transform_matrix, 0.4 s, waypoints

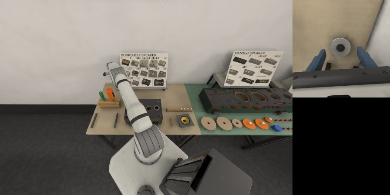R 767 -228 62, 0 -1 -100, 87 -50 1, 74. Base. Head -45 51. Camera -22 97 806, 45 -44 -78, -70 -71 0
matrix: 0.498 0.867 0.004 0.767 0.867 -0.498 -0.005 -0.228 -0.003 0.006 -1.000 0.062; gripper: 0.074
base: 0.000 0.000 0.000
head: -0.780 0.892

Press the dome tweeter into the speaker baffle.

matrix: 0.498 0.867 0.004 0.763 0.867 -0.498 -0.005 -0.230 -0.002 0.006 -1.000 0.042
